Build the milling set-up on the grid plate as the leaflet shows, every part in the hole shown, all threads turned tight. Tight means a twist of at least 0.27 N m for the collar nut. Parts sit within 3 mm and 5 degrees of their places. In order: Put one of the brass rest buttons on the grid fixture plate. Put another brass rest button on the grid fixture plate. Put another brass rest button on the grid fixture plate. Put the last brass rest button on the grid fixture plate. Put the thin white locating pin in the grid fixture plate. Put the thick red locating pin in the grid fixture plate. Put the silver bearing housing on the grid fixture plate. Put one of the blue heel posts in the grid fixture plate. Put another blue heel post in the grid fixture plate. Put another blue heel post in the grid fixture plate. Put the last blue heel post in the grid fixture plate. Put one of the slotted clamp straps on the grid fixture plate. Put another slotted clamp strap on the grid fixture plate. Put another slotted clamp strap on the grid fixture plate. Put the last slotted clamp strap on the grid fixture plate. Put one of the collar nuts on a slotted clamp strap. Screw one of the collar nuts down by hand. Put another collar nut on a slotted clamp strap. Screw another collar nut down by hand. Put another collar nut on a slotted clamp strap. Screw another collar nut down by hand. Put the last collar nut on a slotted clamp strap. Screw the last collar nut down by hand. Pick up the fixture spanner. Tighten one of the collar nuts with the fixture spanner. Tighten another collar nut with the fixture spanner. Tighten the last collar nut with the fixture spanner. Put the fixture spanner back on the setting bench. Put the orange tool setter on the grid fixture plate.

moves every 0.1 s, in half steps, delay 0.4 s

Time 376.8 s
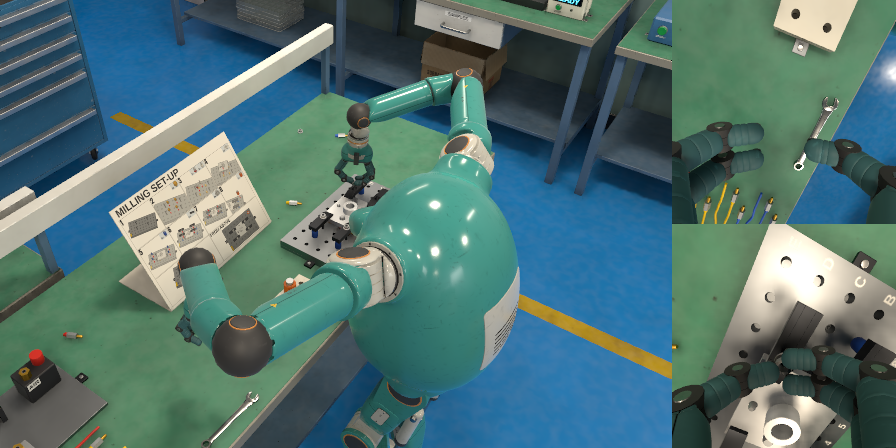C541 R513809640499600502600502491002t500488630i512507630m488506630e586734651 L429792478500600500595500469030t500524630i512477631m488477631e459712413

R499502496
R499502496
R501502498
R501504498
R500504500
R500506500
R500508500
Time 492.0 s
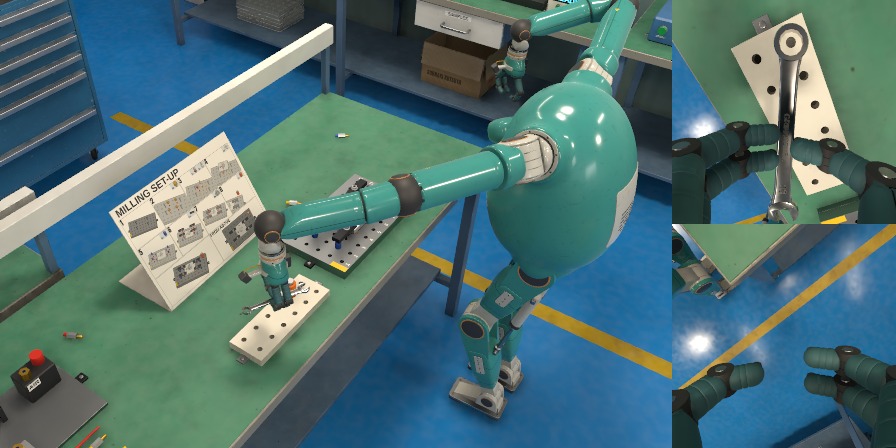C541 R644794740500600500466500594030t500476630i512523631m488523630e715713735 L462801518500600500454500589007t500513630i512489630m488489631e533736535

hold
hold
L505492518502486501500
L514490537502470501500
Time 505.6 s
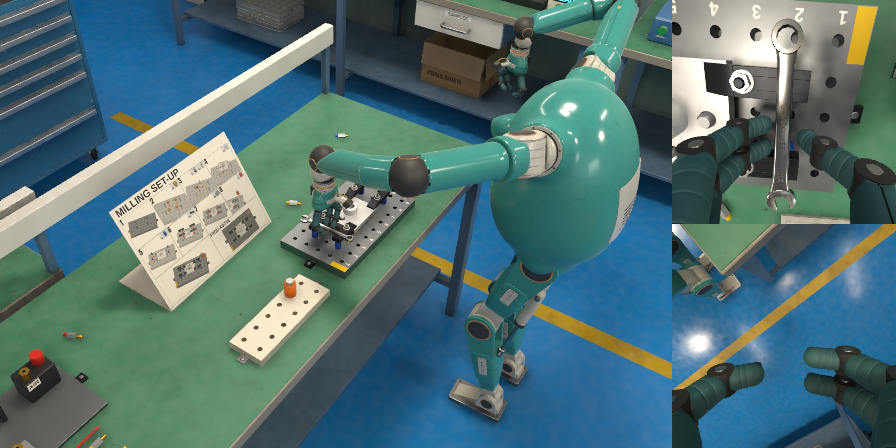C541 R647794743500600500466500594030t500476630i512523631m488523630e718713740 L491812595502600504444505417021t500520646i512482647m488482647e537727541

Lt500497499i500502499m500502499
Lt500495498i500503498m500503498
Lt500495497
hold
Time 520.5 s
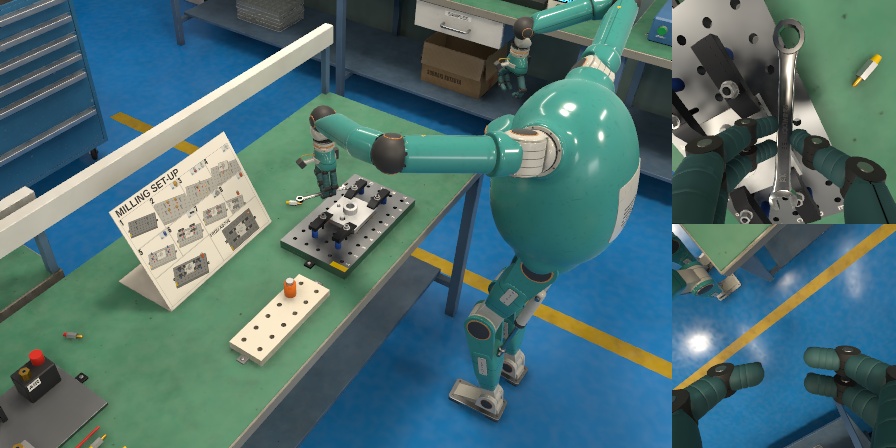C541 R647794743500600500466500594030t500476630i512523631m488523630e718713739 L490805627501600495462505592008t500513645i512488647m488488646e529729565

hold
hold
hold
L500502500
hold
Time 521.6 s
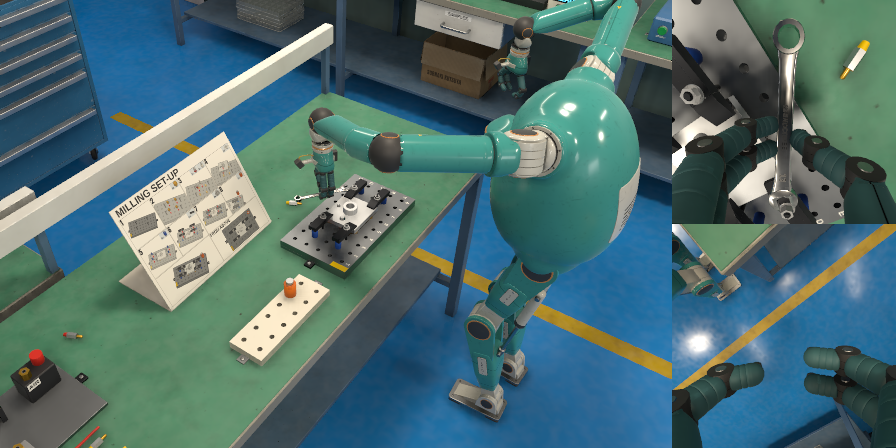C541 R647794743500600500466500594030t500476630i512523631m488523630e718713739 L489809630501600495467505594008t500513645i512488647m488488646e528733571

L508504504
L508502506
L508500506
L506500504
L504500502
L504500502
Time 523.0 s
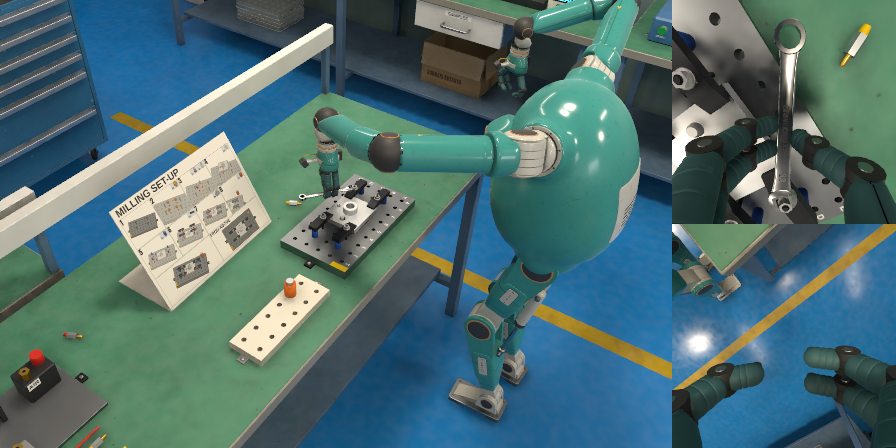C541 R647794743500600500466500594030t500476630i512523631m488523630e718713739 L492810632501600495468505595008t500513645i512488647m488488646e528733572

L508500506
hold
hold
L500500502500504498500
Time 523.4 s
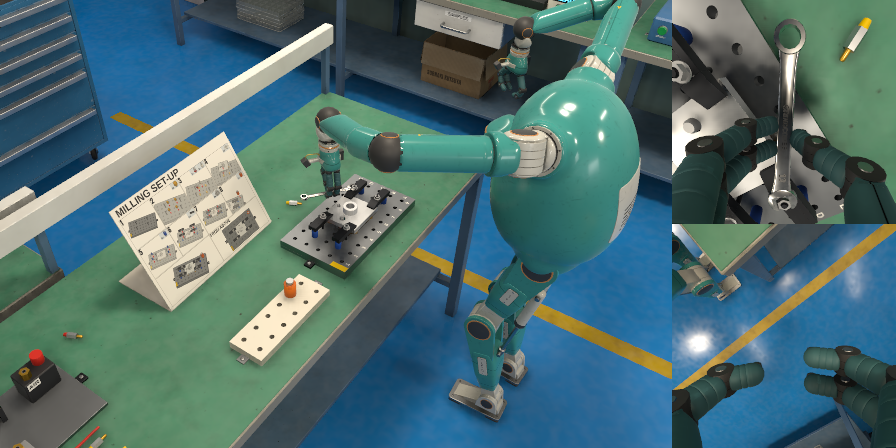C541 R647794743500600500466500594030t500476630i512523631m488523630e718713739 L494810633501600495468505595008t500513645i512488647m488488646e528733572

L496500510500516498500
L494500518500528500500
L494498522500534502500
L496498522500534500500
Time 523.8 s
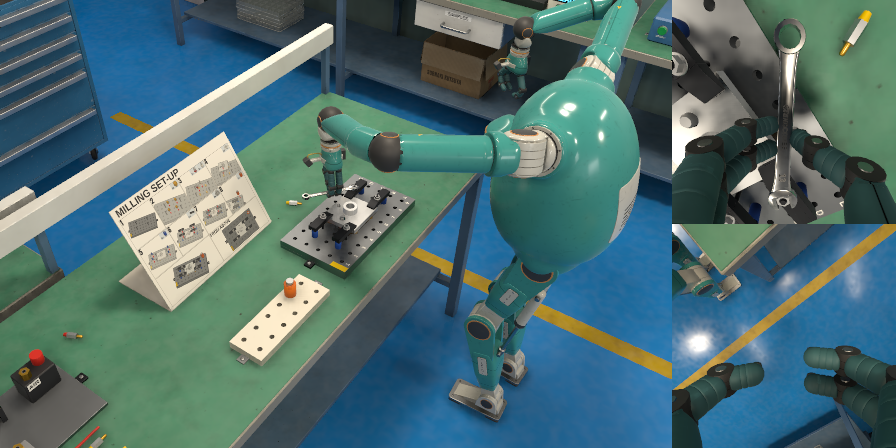C541 R647794743500600500466500594030t500476630i512523631m488523630e718713739 L495811634501600495468505595008t500513645i512488647m488488646e528733572

L498498522500534500500
L498500524500534500500
L500500524500534500500e500496520
L502498524500534500500
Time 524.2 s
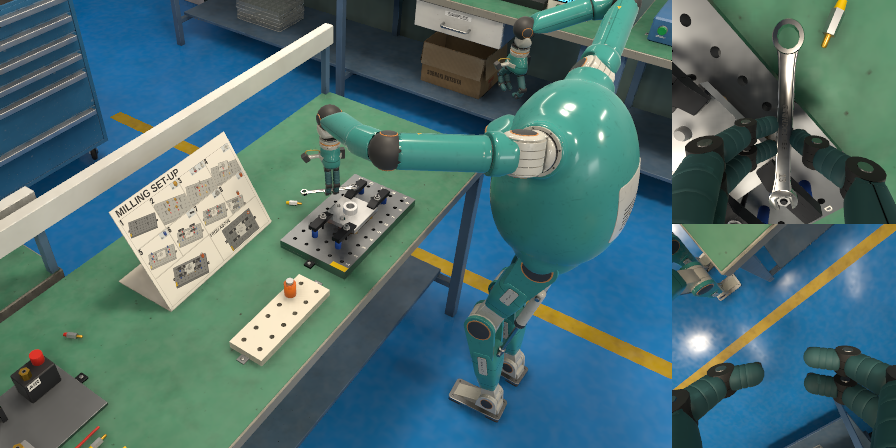C541 R647794743500600500466500594030t500476630i512523631m488523630e718713739 L494811637501600495486505599008t500513645i512488647m488488646e527734575

L504498524500536500500
L504498524502536500500
L506500524502534500500
L508500522500532502500
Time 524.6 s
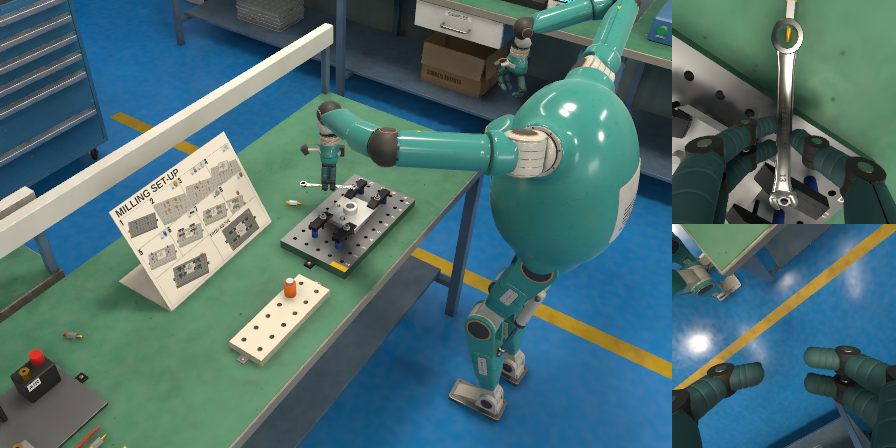C541 R647794743500600500466500594030t500476630i512523631m488523630e718713739 L494811642499600495512505599008t500513645i512487647m488488646e527734580

L506500514500520502500
hold
hold
L504500510500512498500
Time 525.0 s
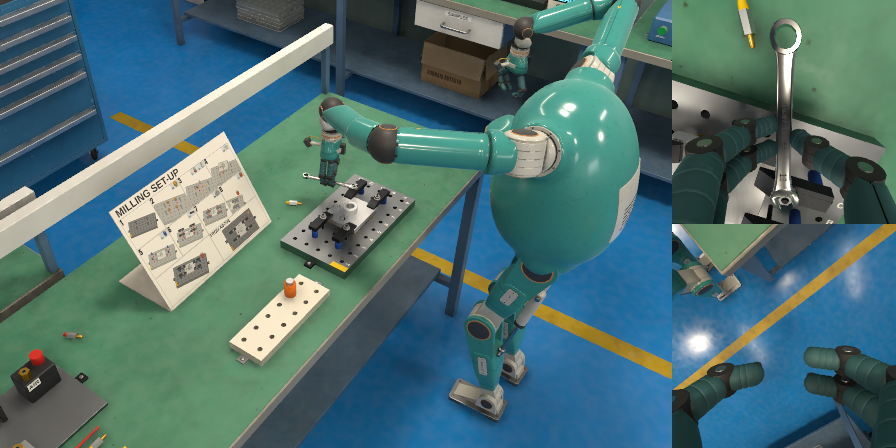C541 R647794743500600500466500594030t500476630i512523631m488523630e718712739 L495811646498600495538505592008t500513645i512487647m488488646e527734583

L508500518500524500500
L510498520500528500500
L512498520500528500500
L512500520500528500500
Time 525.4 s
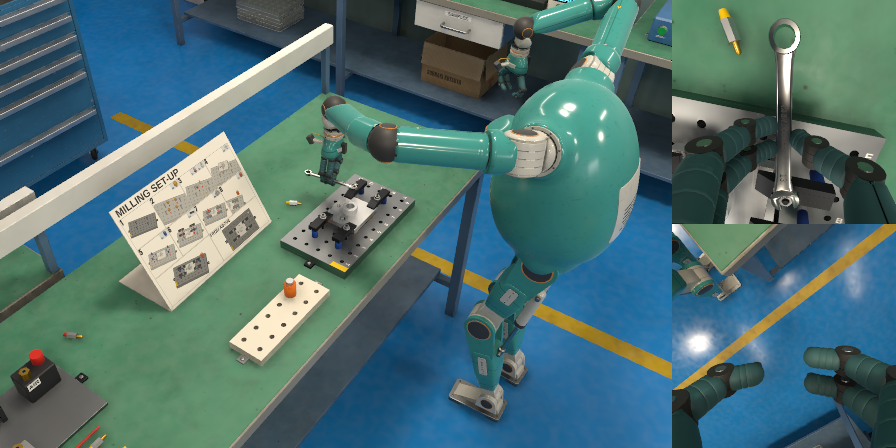C541 R647794743500600500466500594030t500476630i512523631m488523630e718712739 L495811648497600495546506589008t500513645i512487647m488488646e528734584

L512500518500528500500
L510498514502518500500
hold
hold
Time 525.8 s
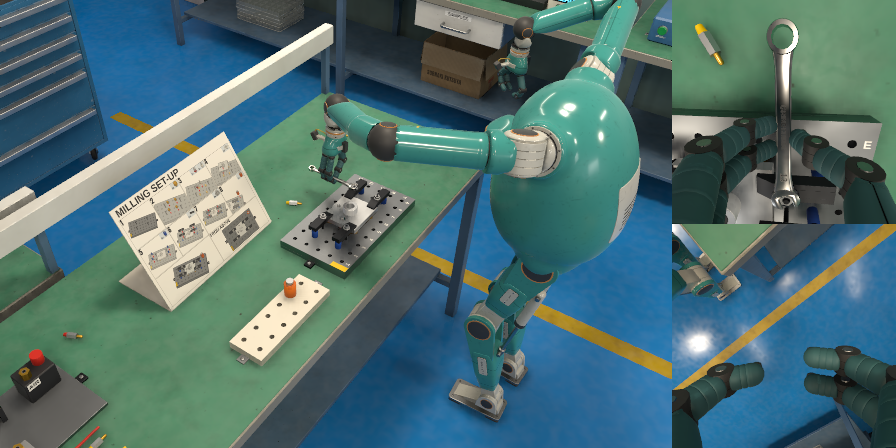C541 R647794743500600500466500594030t500476630i512523631m488523630e718712739 L497810651496600496563506578008t500513645i512487647m488488646e528735586

hold
L506500510500508500500
L510500514500516500500
L512498514500520498500
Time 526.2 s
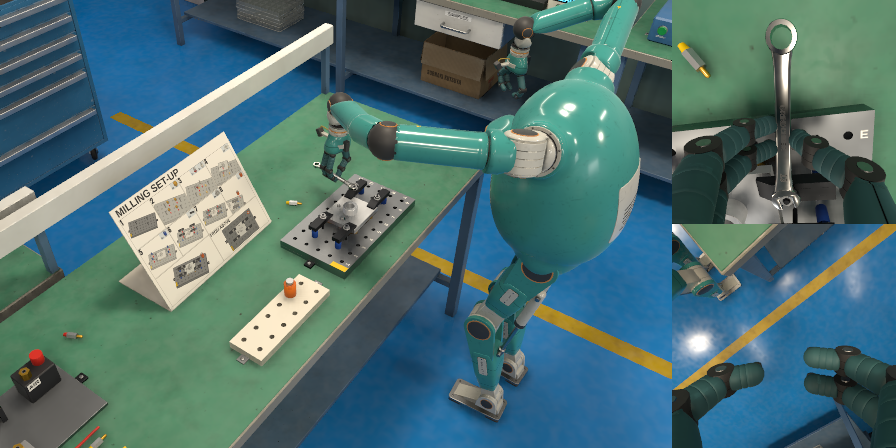C541 R647794743500600500466500594030t500476630i512523631m488523630e718712739 L498810653495600496572506569008t500513645i512486647m488488646e528735587

L512498514502520498500
L510500512502512500500i500513495m500510496
hold
hold
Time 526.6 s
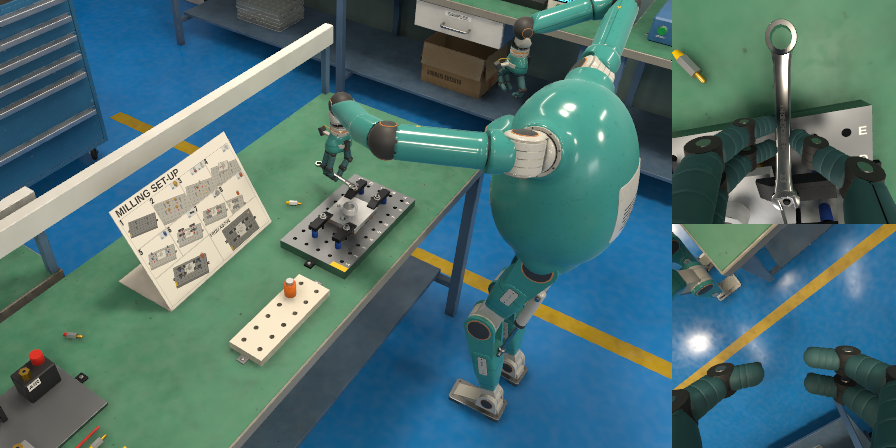C541 R647794743500600500466500594030t500476630i512523631m488523630e718712739 L499811654495600496578506563008t500513645i512486647m488488646e528735588

L502498504500492500500
L498498500500486500500
L494498498502482498500
L494500494502482498500
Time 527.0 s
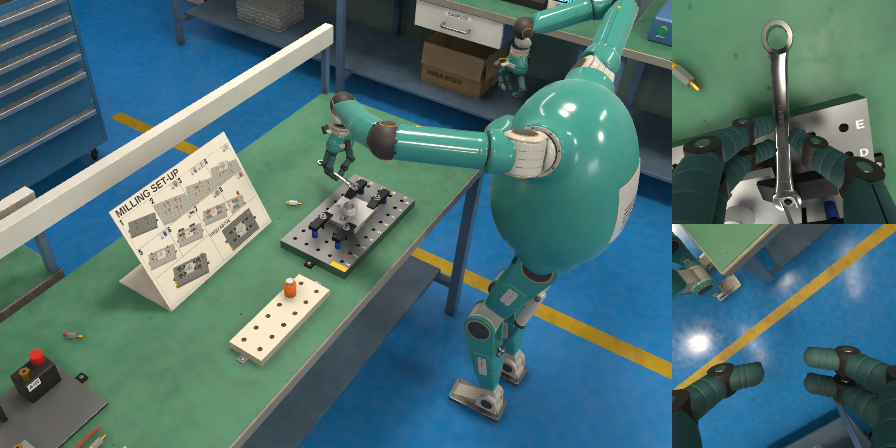C541 R646794743500600500466500594030t500476630i512523631m488523630e718712739 L500811655495600497582506557008t500512645i512486647m488487647e528735588

L494500496500488500500
hold
hold
hold
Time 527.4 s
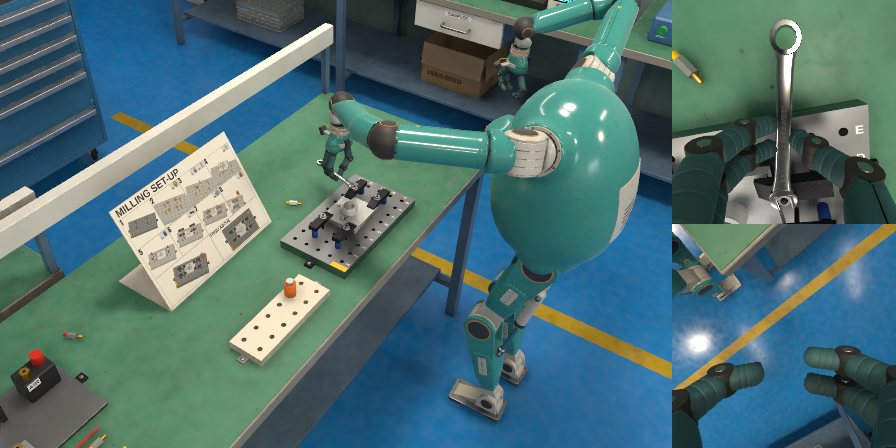C541 R647794743500600500466500594030t500476630i512523631m488523630e718712739 L499810654496600497576505565008t500513645i512487647m488487647e528735588

hold
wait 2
L498500502
L494498502
L494498504
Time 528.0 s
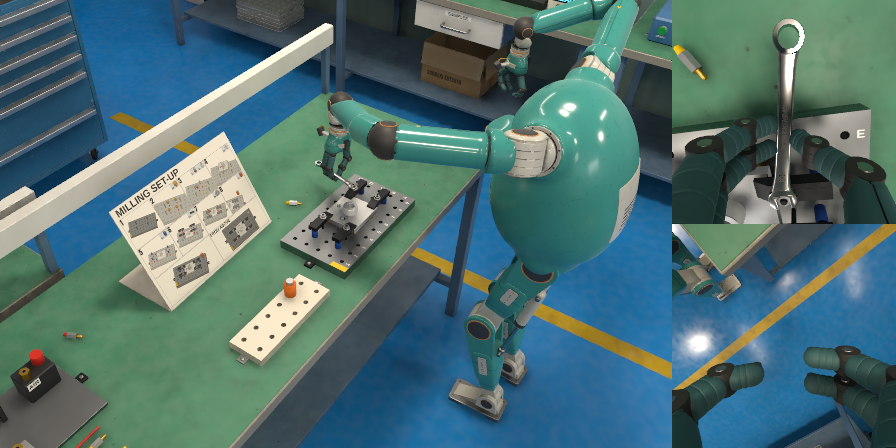C541 R647794743500600500466500594030t500476630i512523631m488523630e718712739 L499810654496600496573506568008t500513645i512488647m488487647e528735588

L494498506
L492500506
L490498506
L490498506
L490498506
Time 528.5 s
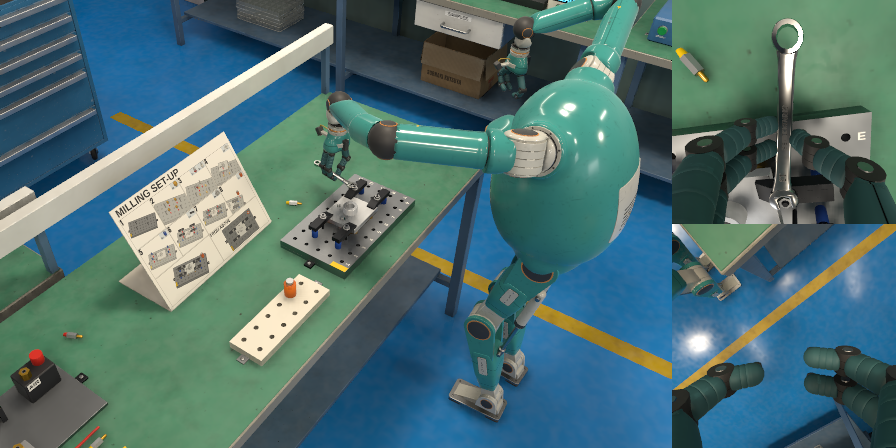C541 R647794743500600500466500594030t500476630i512523631m488523630e718712739 L498810654496600496573506568008t500513645i512488647m488488647e528735588

L492500504
L492500504
L494500504
hold
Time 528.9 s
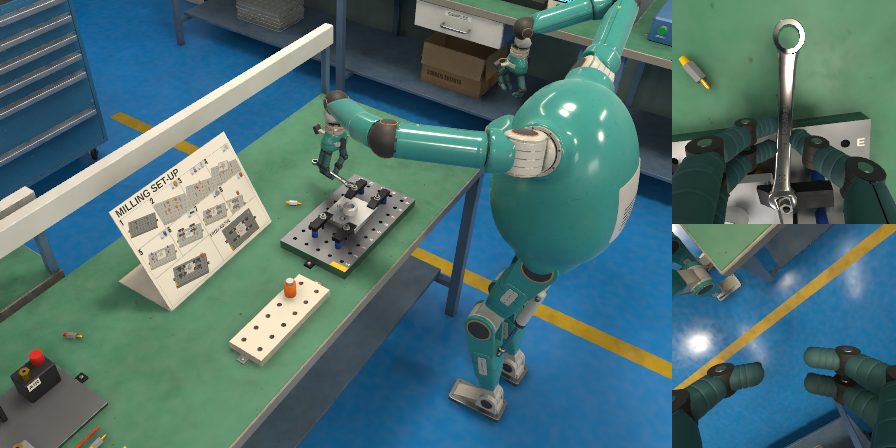C541 R647794743500600500466500594030t500476630i512523631m488523630e718712739 L496810656496600496573506568008t500513645i512488647m488488647e528736591

L498498500
hold
hold
L498480496
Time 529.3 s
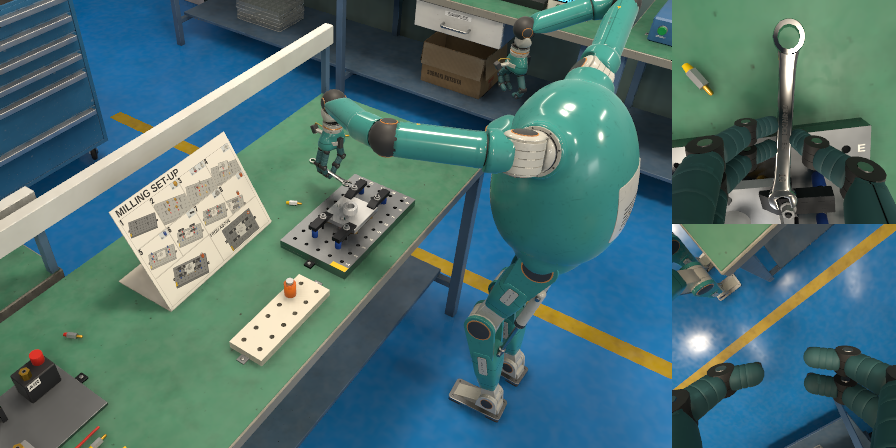C541 R647794743500600500466500594030t500476630i512523631m488523630e718712739 L494810657496600496573506568008t500513645i512488647m488488647e529736593

L494462488500496500500
L473466458502486500500
L453482429502476500500
L440492413500470498500
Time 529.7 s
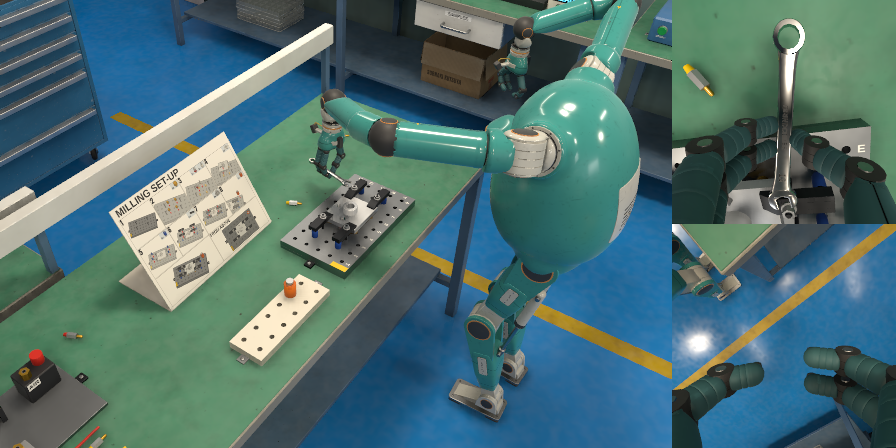C541 R647794743500600500466500594030t500476630i512523631m488523630e718712739 L494810657496600496573506568008t500513645i512488647m488488647e529736593

L440498411500470498500
L440500411500470500500
L440500413502470500500
L440504413502470500500
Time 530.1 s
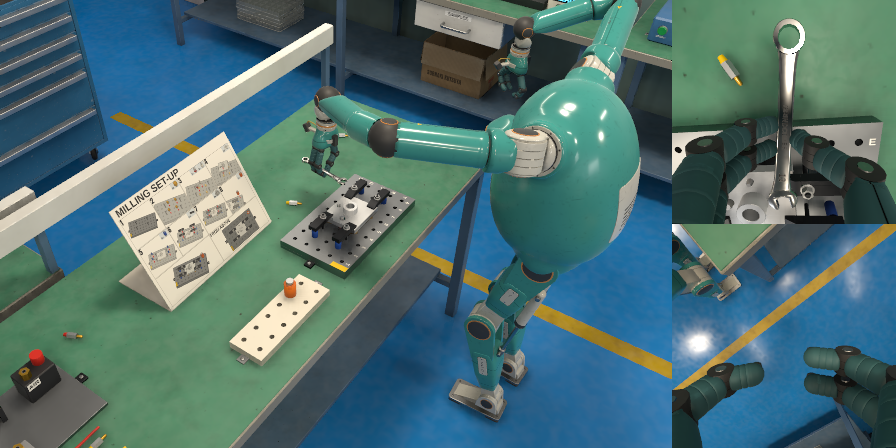C541 R647794743500600500466500594030t500476630i512523631m488523630e718712739 L488804648496600497566505575008t500513645i512488647m488488647e528733586

L442514415500472500500
L457526437500478500500
L473536462500486500500
L488524484
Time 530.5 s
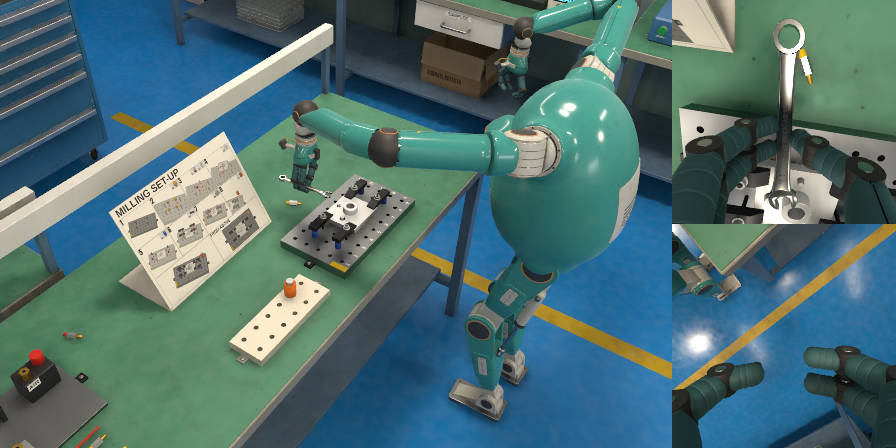C541 R647794743500600500466500594030t500476630i512523631m488523630e718712739 L475803628498600497547504588008t500513645i512488647m488488647e527734576

L496508496
hold
hold
hold
